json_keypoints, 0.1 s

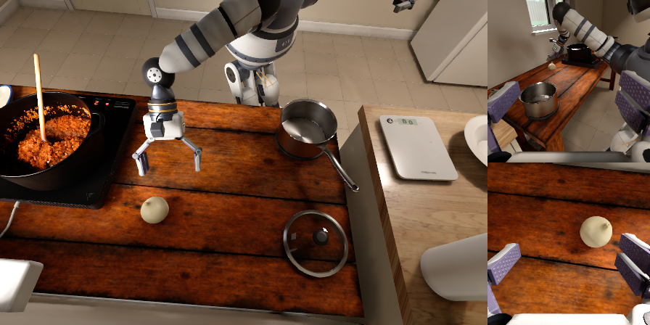R 303 -649 137, 50 -37 -79, -61 -79 -1, 120. L 308 113 320, -20 -98 -7, -98 21 -7, 120. Camera 624 -725 696, -35 36 -87, 66 75 5
{"right": {"points": [243.0, -605.4, 231.2, 345.1, -593.8, 137.9, 260.3, -704.7, 135.8]}, "left": {"points": [332.1, 229.8, 328.7, 239.5, 127.2, 315.2, 376.0, 98.0, 325.6]}}

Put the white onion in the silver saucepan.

{"right": {"points": [235.9, -642.2, 210.7, 339.0, -647.4, 117.7, 239.2, -745.5, 117.8]}, "left": {"points": [332.2, 229.6, 328.9, 239.3, 127.2, 315.3, 375.8, 97.8, 325.8]}}
